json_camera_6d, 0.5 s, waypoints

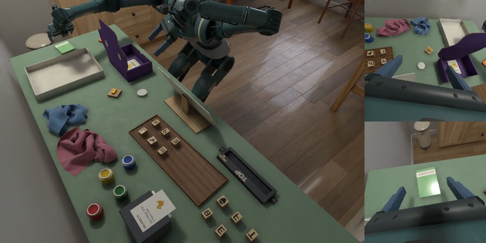R -669 -475 1325, -44 11 89, 74 -52 43, 105. L -114 -310 973, -73 58 37, -27 -73 63, 110. Base. Camera 788, -1 -65 -76
{"right": {"position": [-0.669, -0.475, 1.325], "rotation": [-0.509, -0.848, -0.150, 0.741, -0.520, 0.425], "gripper": 0.105}, "left": {"position": [-0.114, -0.310, 0.973], "rotation": [-0.635, -0.360, -0.684, -0.266, -0.729, 0.631], "gripper": 0.110}, "base": [0.000, 0.000, 0.000]}

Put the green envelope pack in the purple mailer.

{"right": {"position": [-0.710, -0.460, 1.421], "rotation": [-0.509, -0.847, -0.150, 0.741, -0.521, 0.423], "gripper": 0.101}, "left": {"position": [-0.114, -0.310, 0.973], "rotation": [-0.635, -0.360, -0.684, -0.266, -0.729, 0.631], "gripper": 0.110}, "base": [0.000, 0.000, 0.000]}
